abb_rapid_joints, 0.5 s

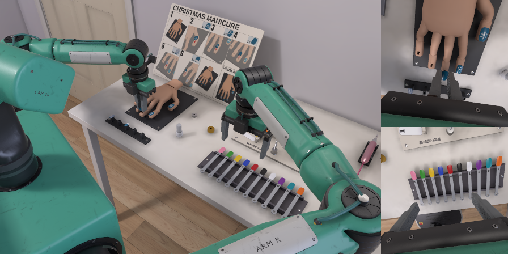R joints 97 20 -89 93 97 -93 57, 579 -16 142, 0 1 -100, 28 -96 -1, 110. L joints 81 73 -81 116 88 -92 58, 490 391 63, -1 0 -100, 26 -96 0, 12. Torso joints 474. Base. Camera 63 -448 793, 45 59 -67, 79 -61 0
T_ROB_R: MoveAbsJ [96.8,19.9,-88.7,93.1,96.5,-92.6,57.2], vmax, fine, tool0;
T_ROB_R: g_MoveTo 110.0;
T_ROB_L: MoveAbsJ [80.8,73.3,-80.8,116.4,87.9,-91.5,58.2], vmax, fine, tool0;
T_ROB_L: g_MoveTo 12.5;
Set_torso [473.7];
Set_base [0.0,0.0,0.0];

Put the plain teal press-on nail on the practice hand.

T_ROB_L: MoveAbsJ [78.9,73.2,-81.6,116.1,86.3,-89.4,58.1], vmax, fine, tool0;
T_ROB_L: g_MoveTo 11.0;
Set_base [-0.1,0.0,0.0];
